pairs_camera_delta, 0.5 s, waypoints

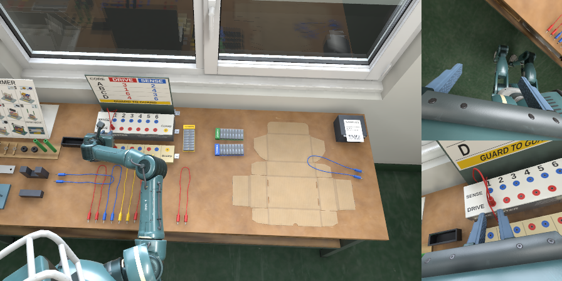R -454 -31 1468, 2 -34 94, 100 7 1, 23. L -721 382 1008, -1 45 89, 94 -30 16, 110. Base. Camera 2196, 1 -45 -89

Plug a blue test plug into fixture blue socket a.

R: position x=-27 y=+43 z=-66 rotation rx=-17.7 ry=-8.3 rz=+24.5 | L: position x=+0 y=+0 z=+0 | base forward=+0 left=+0 turn_left=+0.0
